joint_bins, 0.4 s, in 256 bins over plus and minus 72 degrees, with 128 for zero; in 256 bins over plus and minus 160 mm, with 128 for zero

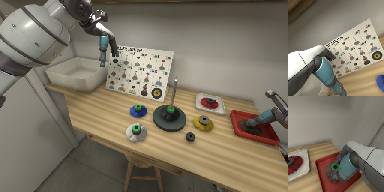R joints 132 74 -107 123 -139 70 -59, 737 -380 827, 34 26 -90, 62 -79 0, 14, tips 21 31 153, 24 78 154, 9 53 89. L joints 106 55 -42 105 62 -95 35, 791 340 1039, 0 0 -100, -100 0 0, 119, tips 22 14 152, 30 -130 154, 6 -130 154. Torso joints 286. Camera 260 22 1249, 77 20 -60, 25 -97 0

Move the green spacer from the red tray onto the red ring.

130 128 130 128 131 130 126 1 128 131 127 128 127 128 128 129 123 128 128 128 128 128 128 128 255 128 128 128 128 128 128 128 128 128 128
